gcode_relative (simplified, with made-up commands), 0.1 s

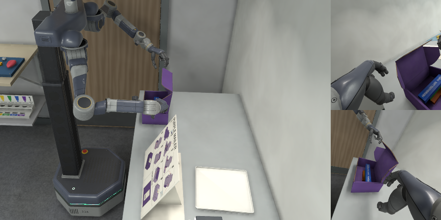R 483 -224 970, -5 35 -94, 49 83 28, 54, tips 15 12 125, 24 81 125, 6 81 125, -10 40 67, -21 39 60. L 496 202 1027, 24 -47 -85, -88 26 -40, 55, tips 15 -12 124, 24 -81 125, 7 -82 126, -10 -40 66, -21 -39 59. Base. Camera 498 -1583 2001, 2 80 -60, 100 1 4

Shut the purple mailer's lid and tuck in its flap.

T1 G91 G1 X13.9 Y-1.0 Z8.4 A1.1 B2.5 C-2.6 S54.0
T2 G91 G1 X14.9 Y2.0 Z-6.3 A-0.8 B3.2 C-2.3 S54.5
